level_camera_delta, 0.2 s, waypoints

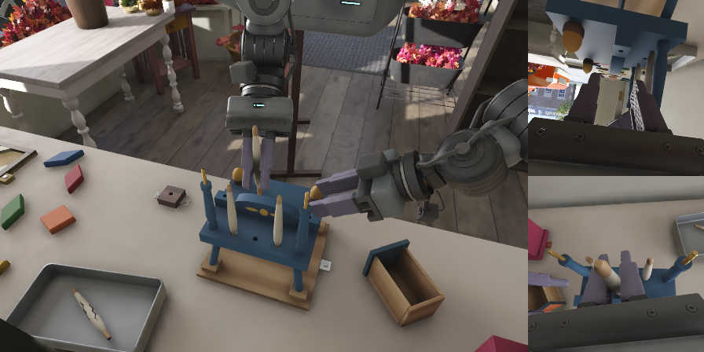R -14 344 361, -7 65 -76, -99 3 12, 15. L 92 389 370, -78 57 27, -33 0 -94, 40. Base. Camera 587, 0 68 73, 100 1 0

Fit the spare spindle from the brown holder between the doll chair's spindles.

R496533479499510502485 L500500500 B500500500
